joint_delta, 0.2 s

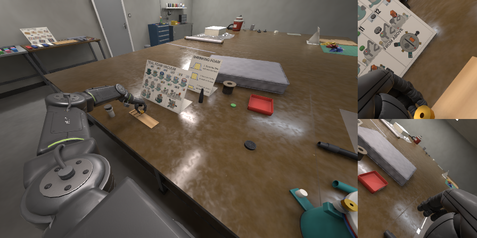R joints 142 69 -115 97 97 -61 17, 547 -344 423, 25 5 -97, 95 20 26, 81, tips 13 -10 103, 18 89 104, 3 90 105, -11 90 102, -24 88 86. L joints 78 81 -102 56 136 -45 -61, 471 622 58, 0 0 -100, -97 26 0, 17, tips 12 -24 104, 20 -55 106, 5 -52 105, -8 -35 47, -18 -34 43. Torso joints 754. Base. Head 37 43. Camera 120 50 569, 59 44 -68, 60 -80 0

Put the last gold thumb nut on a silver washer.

R500501500500500500500500t500500500m500500500r500500500 L531526505596428504557485t503481494i498512496m500506498r500500500l500500500 B500500500 E499500
